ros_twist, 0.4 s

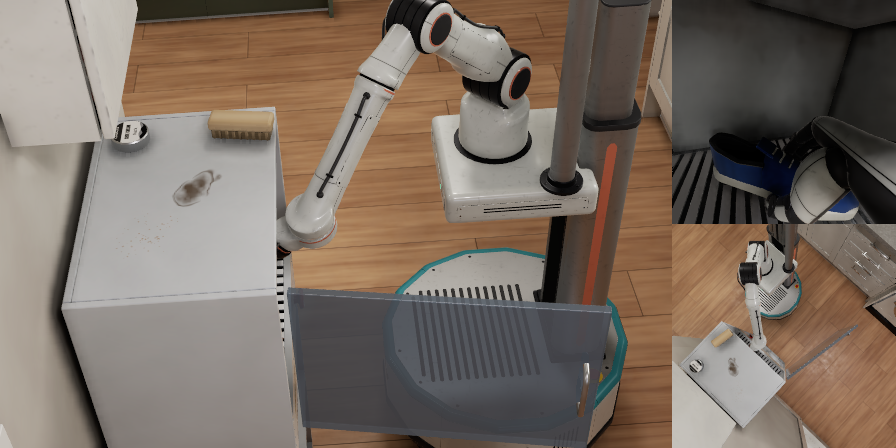R 677 420 854, 37 34 -86, 81 -57 12, 52, tips 21 26 176, 29 97 178, 6 101 178, -18 103 172, -39 126 155. Camera 417 1802 2332, 0 -74 -68, -100 5 -5

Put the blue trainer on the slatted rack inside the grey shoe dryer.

twist: {linear: {x: 0.006, y: 0.000, z: -0.002}, angular: {x: 0.01, y: -0.01, z: -0.02}}
gripper: {position: 0.037}
thumb: {thumb_x: 0.000, thumb_y: 0.000, thumb_z: 0.000}
index: {index_x: 0.000, index_y: 0.000, index_z: 0.000}
middle: {middle_x: 0.000, middle_y: 0.000, middle_z: 0.000}
ring: {ring_x: 0.000, ring_y: 0.000, ring_z: 0.000}
little: {little_x: 0.000, little_y: 0.000, little_z: 0.000}
